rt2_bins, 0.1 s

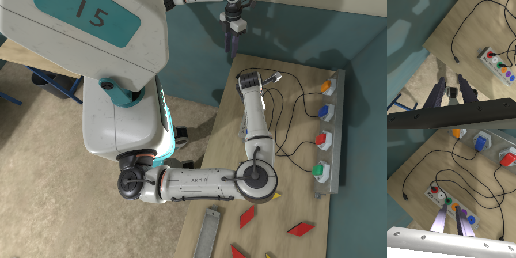R 520 7 142, 35 12 -93, 4 -99 -11, 26. L 487 305 158, 0 -17 -98, 33 -93 16, 40. Base. Camera 234 -310 861, -1 35 -94, 98 -20 -8

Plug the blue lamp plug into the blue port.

0 122 112 128 127 142 126 190 137 121 119 128 137 137 175 128 128 128
